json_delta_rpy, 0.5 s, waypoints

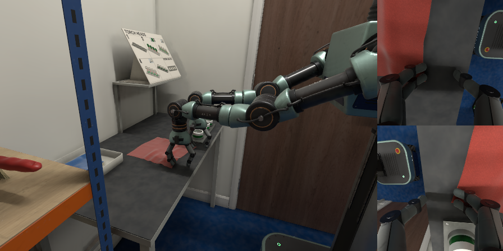R 608 -79 775, -14 1 -99, 99 1 -14, 50, tips 0 -34 146, 12 33 146, -12 33 147. L 634 113 773, -5 0 -100, -100 -1 5, 50, tips 0 34 146, 12 -33 146, -12 -33 147. Base. Camera 357 823 1216, 31 -89 -34, -94 -34 3

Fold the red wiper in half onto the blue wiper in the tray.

{"right": {"position": {"x": 35.3, "y": -20.8, "z": 33.9}, "rotation": {"roll": -0.5, "pitch": -7.2, "yaw": -0.9}, "grip": 0.41, "thumb": {"thumb_x": 0.0, "thumb_y": -1.0, "thumb_z": 0.0}, "index": {"index_x": 0.0, "index_y": 1.3, "index_z": 0.0}, "middle": {"middle_x": 0.0, "middle_y": 1.3, "middle_z": 0.0}}, "left": {"position": {"x": 9.9, "y": -17.8, "z": 36.2}, "rotation": {"roll": 0.0, "pitch": -1.7, "yaw": -1.0}, "grip": 0.42, "thumb": {"thumb_x": 0.0, "thumb_y": 1.2, "thumb_z": 0.0}, "index": {"index_x": 0.0, "index_y": -1.3, "index_z": 0.0}, "middle": {"middle_x": 0.0, "middle_y": -1.5, "middle_z": 0.0}}}
